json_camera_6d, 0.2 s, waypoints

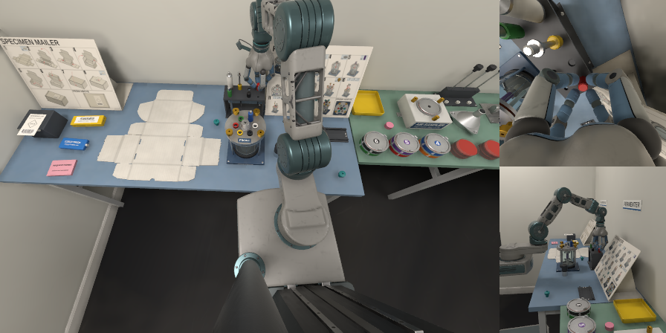R 40 -364 810, 0 40 92, 98 -20 9, 24, tips 0 -22 157, 22 0 158, 0 22 158, -21 0 158. Base. Camera 756, 0 -40 -92
{"arm": {"position": [0.040, -0.364, 0.810], "rotation": [-0.214, -0.895, 0.391, 0.977, -0.196, 0.087], "gripper": 0.024, "thumb": [0.000, -0.022, 0.157], "index": [0.022, 0.000, 0.158], "middle": [0.000, 0.022, 0.158], "ring": [-0.021, 0.000, 0.158]}, "base": [0.000, 0.000, 0.000]}

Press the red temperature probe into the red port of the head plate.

{"arm": {"position": [0.040, -0.364, 0.810], "rotation": [-0.214, -0.896, 0.389, 0.977, -0.196, 0.088], "gripper": 0.025, "thumb": [0.000, -0.022, 0.158], "index": [0.022, 0.000, 0.158], "middle": [0.000, 0.021, 0.158], "ring": [-0.021, 0.000, 0.158]}, "base": [0.000, 0.000, 0.000]}
